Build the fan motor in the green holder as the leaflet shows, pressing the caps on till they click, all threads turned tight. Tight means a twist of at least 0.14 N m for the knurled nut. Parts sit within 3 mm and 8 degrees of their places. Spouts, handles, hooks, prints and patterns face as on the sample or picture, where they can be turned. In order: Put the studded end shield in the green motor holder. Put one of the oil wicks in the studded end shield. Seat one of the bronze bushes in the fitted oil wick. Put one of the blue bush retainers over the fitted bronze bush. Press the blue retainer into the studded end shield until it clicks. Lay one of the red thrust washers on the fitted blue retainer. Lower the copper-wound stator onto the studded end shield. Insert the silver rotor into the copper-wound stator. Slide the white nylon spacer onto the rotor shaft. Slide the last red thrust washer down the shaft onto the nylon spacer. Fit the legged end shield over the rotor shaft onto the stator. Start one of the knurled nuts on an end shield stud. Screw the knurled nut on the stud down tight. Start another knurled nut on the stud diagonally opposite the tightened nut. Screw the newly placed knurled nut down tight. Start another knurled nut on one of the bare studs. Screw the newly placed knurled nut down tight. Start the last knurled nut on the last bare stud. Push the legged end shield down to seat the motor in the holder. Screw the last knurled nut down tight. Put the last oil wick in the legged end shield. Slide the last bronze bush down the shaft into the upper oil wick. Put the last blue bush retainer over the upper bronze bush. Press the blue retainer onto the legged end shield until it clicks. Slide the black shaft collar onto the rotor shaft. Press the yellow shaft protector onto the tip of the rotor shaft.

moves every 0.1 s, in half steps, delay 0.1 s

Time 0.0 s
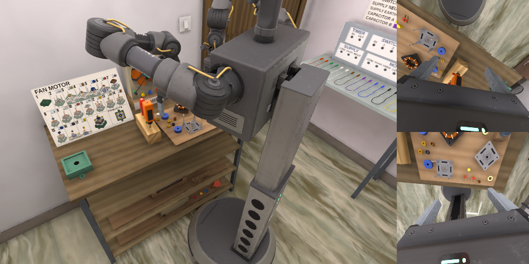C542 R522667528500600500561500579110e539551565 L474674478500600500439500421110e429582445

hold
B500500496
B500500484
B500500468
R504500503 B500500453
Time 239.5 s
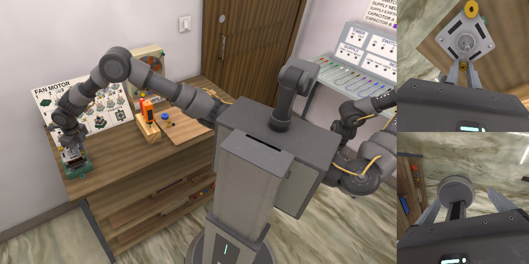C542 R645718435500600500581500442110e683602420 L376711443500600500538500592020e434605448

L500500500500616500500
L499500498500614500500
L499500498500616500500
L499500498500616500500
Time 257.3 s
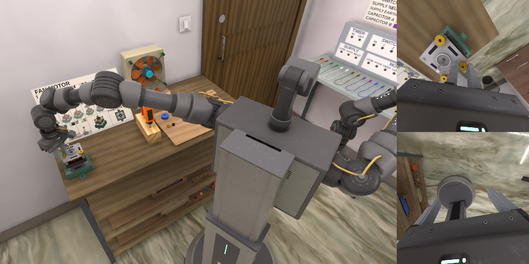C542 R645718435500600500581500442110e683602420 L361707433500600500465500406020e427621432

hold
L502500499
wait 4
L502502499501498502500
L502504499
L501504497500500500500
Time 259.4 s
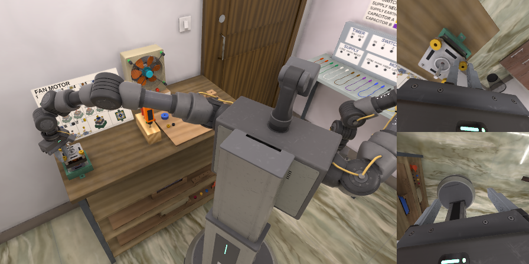C542 R645718435500600500581500442110e683602420 L361710433500600500447500415020e427621431

L500502500498616501500
L500502500498616501500
L500502500498616501500
L500502500497616499500
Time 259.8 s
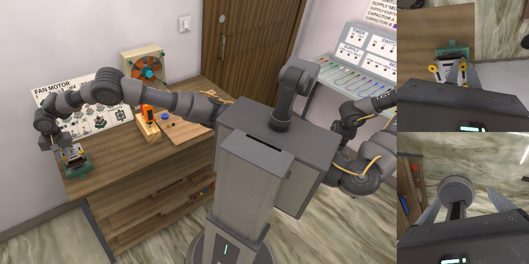C542 R645718435500600500581500442110e683602420 L361710433500600501400500492020e428617434

L500502500498616501500e501496511
L500502500500616500500
L500502500500616500500e499502498
L502502499500616500500
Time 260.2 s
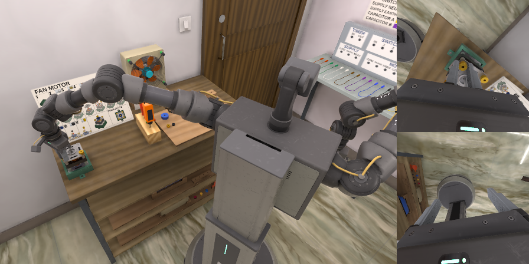C542 R645718435500600500581500442110e683602420 L361710433500600500421500561020e429617435

L502500499500616500500e499500498
L502502499498616501500e499500498
L502502499498616501500e499502498
L502500499500616500500
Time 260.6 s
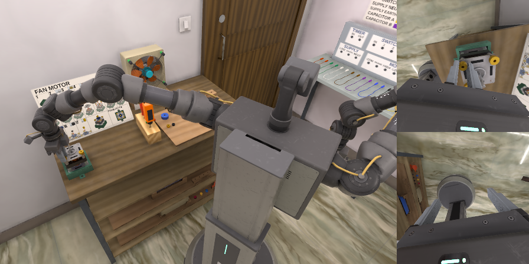C542 R645718435500600500581500442110e683602420 L361710433499600500492500600020e429617435

L502500499499616498500e500502500
L502500499500616500500
L500500500500616500500e499502498
L500500500500616500500
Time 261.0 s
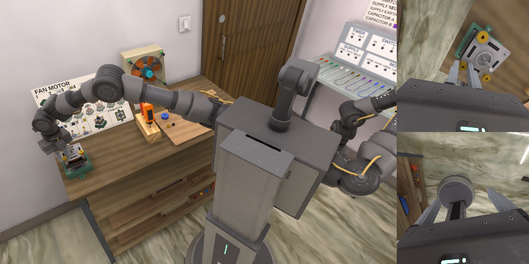C542 R645718435500600500581500442110e683602420 L361710433500600500569500573020e429617435

L500500500500616500500e499502498
L500500500498614501500e500500496
L500502500498606501510
L500502500500570500500
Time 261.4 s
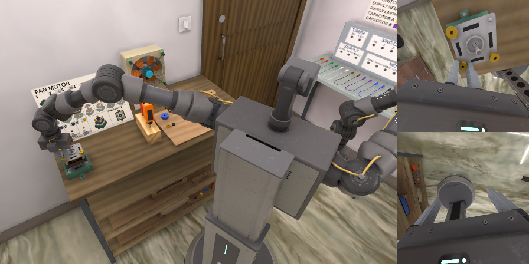C542 R645718435500600500581500442110e683602420 L361710433500600500600500499019e429617435

L500500500500530500500
hold
L500500500500492500500
L502500499500452500500
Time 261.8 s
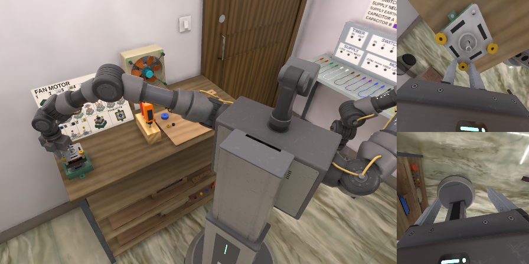C542 R645718435500600500581500442110e683602420 L361711433500600500597500478029e429617436

L500500500500412500500e499510480
L500498500500392500500
L500500500500388500500
L499500498500386500500
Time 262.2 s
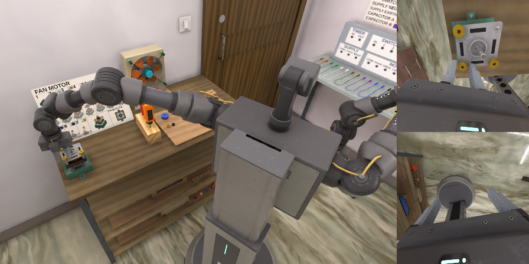C542 R645718435500600500581500442110e683602420 L361710433500600500592500538029e428618433

L500500500500386500500
L500500500500386500500
L500500500500386500500
L500500500500386500500
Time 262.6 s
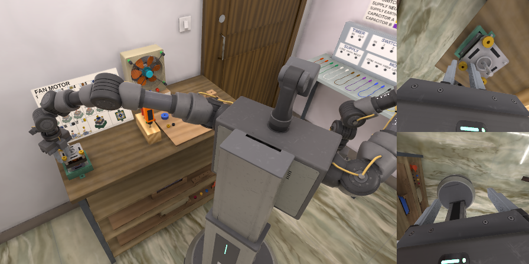C542 R645718435500600500581500442110e683602420 L361710433500600500525500597029e427623430

L500500500500388500500
L500500500500388500500
L502500499500388500500
L502500499500386500500
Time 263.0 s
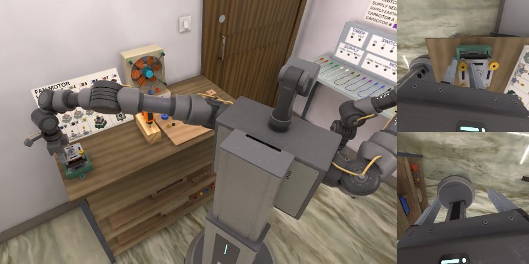C542 R645718435500600500581500442110e683602420 L361710433500600500455500589029e426627430

L502500499502388499500
L501500502502388499500e495518507
L501502502500386500500e497510504
L500500500500388500500e498502505
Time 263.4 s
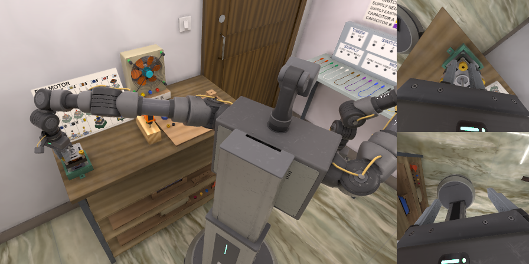C542 R645718435500600500581500442110e683602420 L361710433500600500404500528029e424632430

L502500499500386500500e499500503
L500500500500386500500e501496502
L500500500502386499500e500500500
L500498500502386499500e500500500
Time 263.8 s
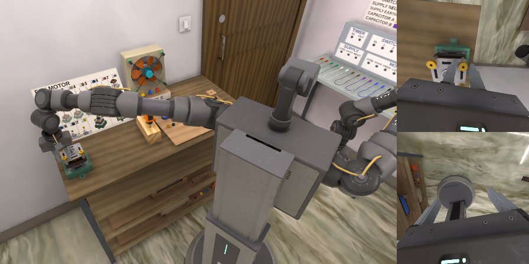C542 R645718435500600500581500442110e683602420 L361711433500600500414500450029e424632430

L500498500500392500481e500500500
L502500499500430500500
L500500500500470500500
hold
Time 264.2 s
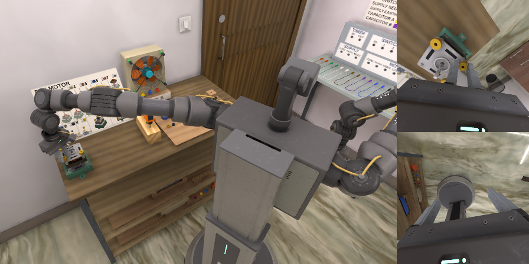C542 R645718435500600500581500442110e683602420 L361710433500600500459500409020e424632430

hold
hold
hold
L500500500500546500500
L500500500500592500500
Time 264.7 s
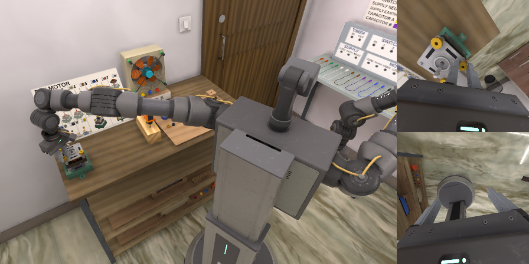C542 R645718435500600500581500442110e683602420 L361710433500600500451500413020e424632430

L500500500500614500500
L500500500500616500500
L500500500500616500500
L500500500498614501500
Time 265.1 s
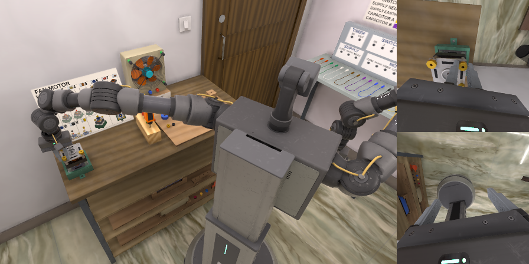C542 R645718435500600500581500442110e683602420 L361710433500600500403500477020e426627429

L500500500498616501500
L500500500498616501500
L500500500500616500500
L500500500500616500500
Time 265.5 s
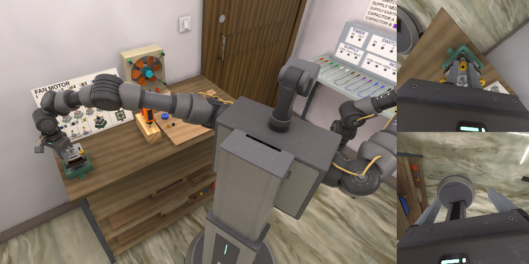C542 R645718435500600500581500442110e683602420 L361711433500600500412500548020e427622430

L500500500498614501500
L500500500498614501500
L500500500498616501500
L500500500500614500500
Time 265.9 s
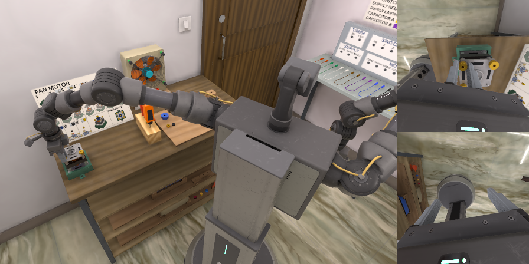C542 R645718435500600500581500442110e683602420 L361711433500600500476500597020e428619433

L500500500500614500500
L500500500498616501500e501496506
L500500500498614501500
L500500500500614500500e501500497
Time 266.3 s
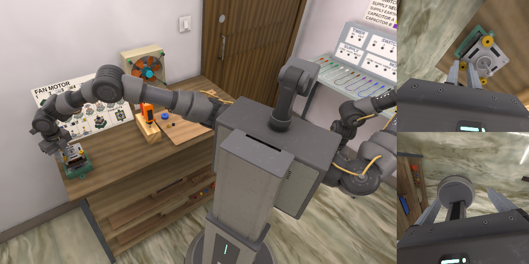C542 R645718435500600500581500442110e683602420 L361711433500600500555500583020e428617435

L500500500500614500500e500502496
L500500500500608500510
L500500500500568500508
L500500500500528500500
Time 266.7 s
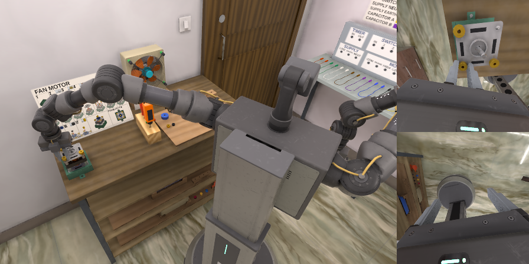C542 R645718435500600500581500442110e683602420 L361711433500600500598500521028e428617435

hold
L500498500500492500500
L502498499500452500500
L500500500501412502500
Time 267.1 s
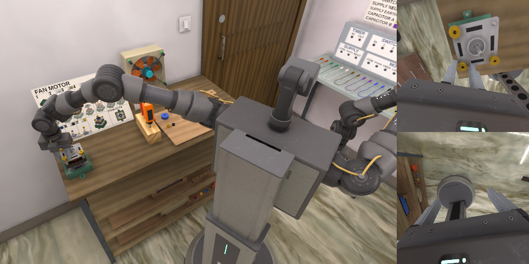C542 R645718435500600500581500442110e683602420 L361711433500600500598500521028e428617436

L499500498500390500500e499514479
L499500498500384500500
L500500500500384500500
L500500500500386500500
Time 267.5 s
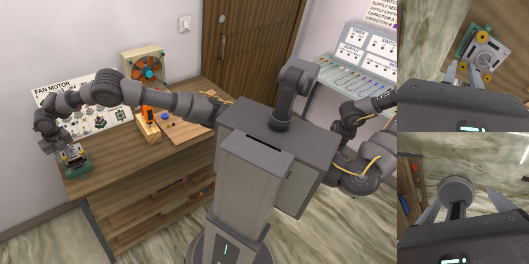C542 R645718435500600500581500442110e683602420 L361711433500600500554500584028e428619432

L503500501500386500500
L500500500500386500500
L500500500502384499500
L499500498502384499500
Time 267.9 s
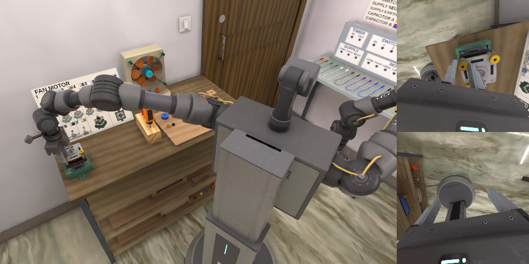C542 R645718435500600500581500442110e683602420 L361711433499600500465499594028e427624429

L502500499499386498500
L502500499499386498500
L500500500500386500500
L500500500500384500500
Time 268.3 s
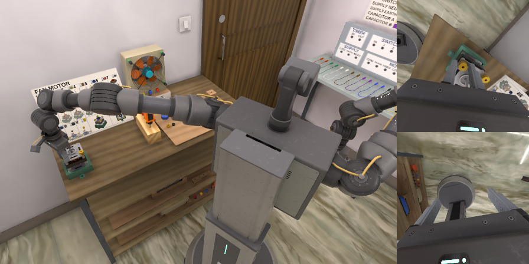C542 R645718435500600500581500442110e683602420 L361711433500600500412500547028e425629429

L500500500500384500500e495518507
L501500502502386499500e499502503
L502500499502386499500e500498500
L502500499500384500500e499500503
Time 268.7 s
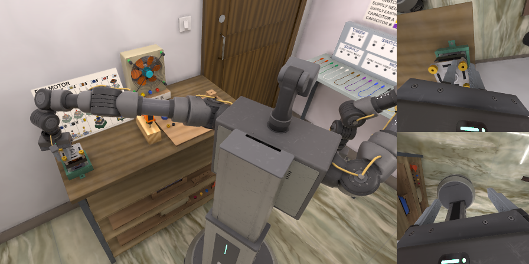C542 R645718435500600500581500442110e683602420 L361711433500600500406500467028e424632430

L500500500500386500500e499502503
L500500500500386500500e500500500
L500500500502384499500e500498500
L500500500502392499482e500500500
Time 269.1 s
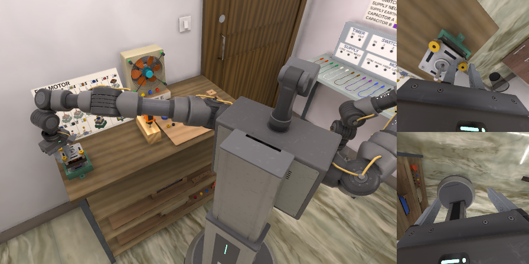C542 R645718435500600500581500442110e683602420 L361711433500600500471500404028e424632430

L500500500500430500500
L500498500500468500500
hold
hold
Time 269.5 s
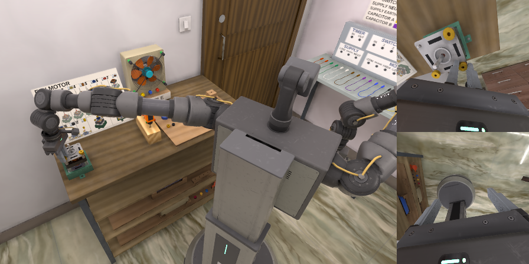C542 R645718435500600500581500442110e683602420 L361711433500600500503500400019e424633430

hold
hold
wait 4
L500498500500546500500
L500498500500592500500
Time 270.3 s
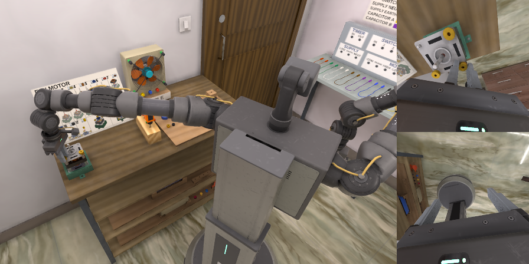C542 R645718435500600500581500442110e683602420 L361711433500600500499500400019e424633431

L502498499500614500500
L502498499498616501500
L502498499498616501500
L502498499498616501500
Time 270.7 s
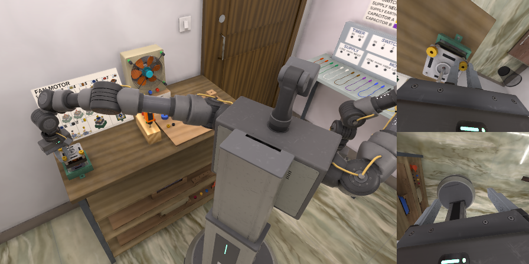C542 R645718435500600500581500442110e683602420 L361711433500600500427500431019e426628429

L502498499500616500500
L500498500498614501500
L500496500498616501500
L500498500498616501500
